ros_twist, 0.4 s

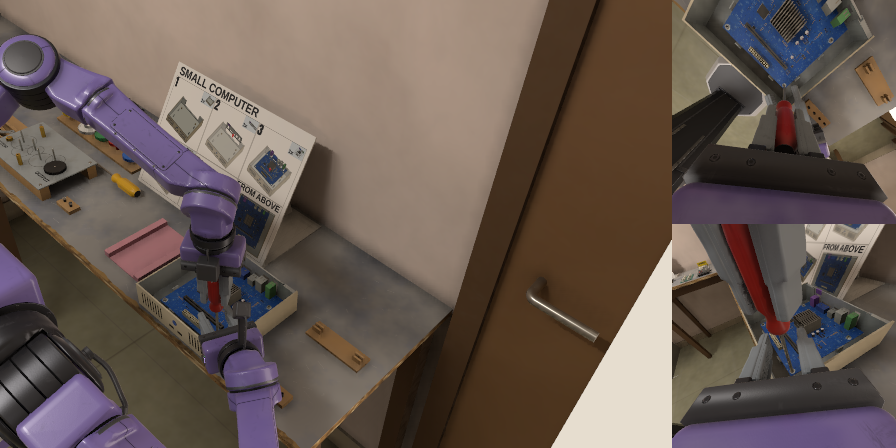R 414 -110 89, 39 87 -31, 91 -41 -1, 36. L 411 -116 158, -1 1 -100, 57 -82 -1, 24. Base. Camera -56 -701 974, 60 45 -66, 65 -75 8

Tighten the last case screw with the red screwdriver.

right_twist: {linear: {x: 0.000, y: 0.000, z: 0.000}, angular: {x: 0.00, y: 0.00, z: 0.00}}
right_gripper: {position: 0.036}
left_twist: {linear: {x: 0.004, y: 0.012, z: -0.004}, angular: {x: 0.00, y: 0.00, z: 0.00}}
left_gripper: {position: 0.012}
cmd_vel: {linear: {x: 0.000, y: 0.000}, angular: {z: 0.000}}
